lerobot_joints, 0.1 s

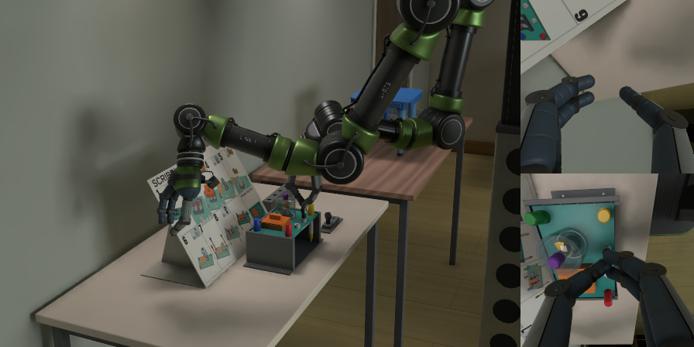R joints -51 4 104 -29 -79 -134, 408 97 909, 1 0 -100, -100 -6 -1, 0, tips 0 -5 144, 12 4 146, -12 5 146. L joints 19 21 88 -32 -110 -58, 590 450 952, 37 10 -92, -78 58 -25, 30, tips 0 24 145, 12 -23 147, -12 -23 146. Torso joints 694. Base. Camera -260 1708 1579, 42 -85 -32, -90 -43 -2
{"right_j1.pos": -51.1, "right_j2.pos": 4.0, "right_j3.pos": 103.6, "right_j4.pos": -29.5, "right_j5.pos": -79.1, "right_j6.pos": -134.1, "right_grip.pos": 0, "right_thumb_x.pos": 0.0, "right_thumb_y.pos": -5.4, "right_thumb_z.pos": 144.3, "right_index_x.pos": 11.5, "right_index_y.pos": 3.8, "right_index_z.pos": 146.3, "right_middle_x.pos": -11.5, "right_middle_y.pos": 4.6, "right_middle_z.pos": 145.8, "left_j1.pos": 18.9, "left_j2.pos": 21.3, "left_j3.pos": 87.9, "left_j4.pos": -31.9, "left_j5.pos": -109.7, "left_j6.pos": -58.3, "left_grip.pos": 24, "left_thumb_x.pos": 0.0, "left_thumb_y.pos": 23.8, "left_thumb_z.pos": 145.3, "left_index_x.pos": 11.5, "left_index_y.pos": -23.4, "left_index_z.pos": 146.5, "left_middle_x.pos": -11.5, "left_middle_y.pos": -23.1, "left_middle_z.pos": 146.4, "t1.pos": 694.0, "forward.pos": 0.0, "left.pos": 0.0, "turn_left.pos": 0.0}

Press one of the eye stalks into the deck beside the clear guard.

{"right_j1.pos": -51.1, "right_j2.pos": 3.8, "right_j3.pos": 102.2, "right_j4.pos": -29.6, "right_j5.pos": -77.8, "right_j6.pos": -133.3, "right_grip.pos": 0, "right_thumb_x.pos": 0.0, "right_thumb_y.pos": 3.9, "right_thumb_z.pos": 140.7, "right_index_x.pos": 11.5, "right_index_y.pos": -3.9, "right_index_z.pos": 143.2, "right_middle_x.pos": -11.5, "right_middle_y.pos": -1.9, "right_middle_z.pos": 143.3, "left_j1.pos": 18.9, "left_j2.pos": 21.4, "left_j3.pos": 87.8, "left_j4.pos": -31.9, "left_j5.pos": -109.7, "left_j6.pos": -58.3, "left_grip.pos": 24, "left_thumb_x.pos": 0.0, "left_thumb_y.pos": 23.4, "left_thumb_z.pos": 145.2, "left_index_x.pos": 11.5, "left_index_y.pos": -23.8, "left_index_z.pos": 146.7, "left_middle_x.pos": -11.5, "left_middle_y.pos": -22.5, "left_middle_z.pos": 146.5, "t1.pos": 693.8, "forward.pos": 0.0, "left.pos": 0.0, "turn_left.pos": 0.0}
